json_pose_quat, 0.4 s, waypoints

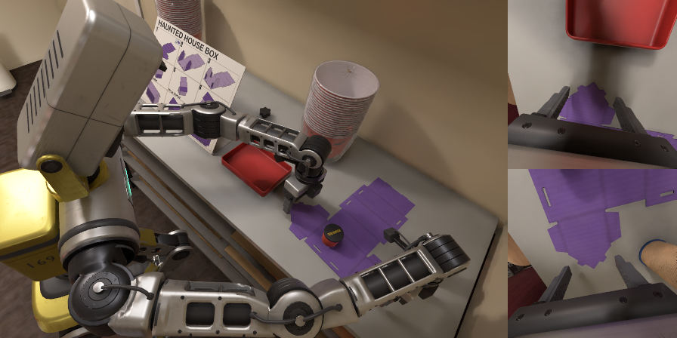R 604 -382 39, 0 0 -100, 96 29 0, 80. L 516 -84 38, 0 0 -100, 96 28 0, 81. Base. Camera 187 -409 716, 30 55 -78, 91 -40 6
{"right": {"position": [0.604, -0.382, 0.039], "rotation": [0.000, -0.597, -0.802, -0.001], "gripper": 0.080}, "left": {"position": [0.516, -0.084, 0.038], "rotation": [0.001, 0.598, 0.801, -0.002], "gripper": 0.081}, "base": [0.000, 0.000, 0.000]}

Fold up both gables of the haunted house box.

{"right": {"position": [0.605, -0.381, 0.012], "rotation": [0.000, -0.597, -0.802, -0.002]}, "left": {"position": [0.516, -0.085, 0.012]}}
